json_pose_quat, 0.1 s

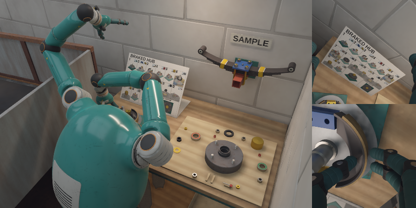R 235 268 101, 12 -2 -99, -69 72 -10, 18, tips 0 -19 145, 12 16 146, -12 16 147. L 410 352 508, 76 21 -61, 54 -72 43, 126, tips 0 75 145, 12 -74 147, -12 -74 147. Base. Camera -410 -679 1010, 58 54 -61, 66 -75 -4
{"right": {"position": [0.235, 0.268, 0.101], "rotation": [0.051, -0.373, 0.926, -0.032], "gripper": 0.018, "thumb": [0.000, -0.019, 0.145], "index": [0.012, 0.016, 0.146], "middle": [-0.012, 0.016, 0.147]}, "left": {"position": [0.410, 0.352, 0.508], "rotation": [0.067, 0.819, 0.367, 0.436], "gripper": 0.126, "thumb": [0.000, 0.075, 0.145], "index": [0.012, -0.074, 0.147], "middle": [-0.012, -0.074, 0.147]}, "base": [0.000, 0.000, 0.000]}

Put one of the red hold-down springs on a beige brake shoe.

{"right": {"position": [0.236, 0.267, 0.144], "thumb": [0.000, -0.018, 0.145], "index": [0.012, 0.017, 0.146], "middle": [-0.012, 0.017, 0.147]}}
